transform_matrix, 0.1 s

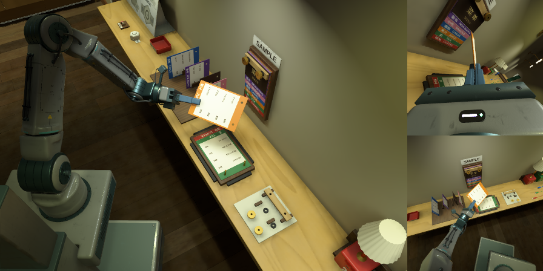R 362 -424 186, -26 -97 -2, -61 15 78, 1. Base. Camera -407 -466 984, 61 2 -79, 1 -100 -1
matrix: 0.752 -0.606 -0.258 0.362 -0.213 0.147 -0.966 -0.424 0.623 0.782 -0.018 0.186; gripper: 0.001
base: 0.000 0.000 0.000

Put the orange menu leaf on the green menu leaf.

matrix: 0.783 -0.500 -0.370 0.346 -0.346 0.145 -0.927 -0.434 0.517 0.854 -0.060 0.174; gripper: 0.000
